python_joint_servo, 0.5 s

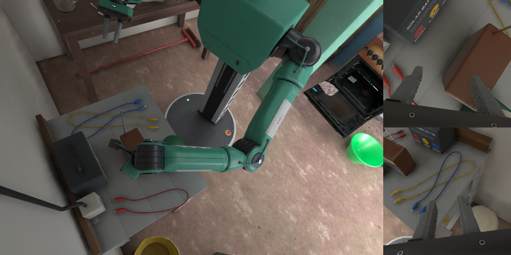R joints 3 56 21 144 -109 88 16, 442 -334 279, 64 30 -70, 42 -91 1, 30. L joints 60 13 -44 75 -116 97 -37, 700 38 157, 3 -37 -93, -99 -15 3, 70. Torso joints 689. Base. Camera 833 242 923, -44 -16 -88, -63 76 18
right.servo_j([0.056, 0.984, 0.373, 2.517, -1.900, 1.539, 0.287])
right.gripper.move(0.030)
left.servo_j([1.054, 0.235, -0.774, 1.303, -2.019, 1.694, -0.643])
left.gripper.move(0.070)
torso.move(0.689)
base.move(0.000, 0.000, 0.000)

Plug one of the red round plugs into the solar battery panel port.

right.servo_j([0.057, 0.984, 0.373, 2.517, -1.898, 1.539, 0.288])
left.servo_j([1.083, 0.212, -0.789, 1.167, -2.150, 1.611, -0.388])
left.gripper.move(0.026)
